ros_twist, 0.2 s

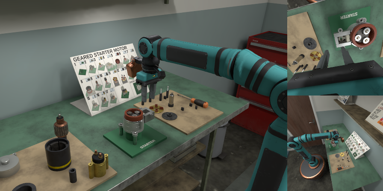R 574 -90 160, 0 1 -100, 16 99 1, 39. Base. Camera 8 739 654, 52 -73 -44, -80 -59 4

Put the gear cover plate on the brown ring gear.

twist: {linear: {x: -0.050, y: -0.233, z: -0.043}, angular: {x: 0.00, y: 0.00, z: -0.34}}
gripper: {position: 0.051}
cmd_vel: {linear: {x: 0.000, y: 0.000}, angular: {z: 0.00}}
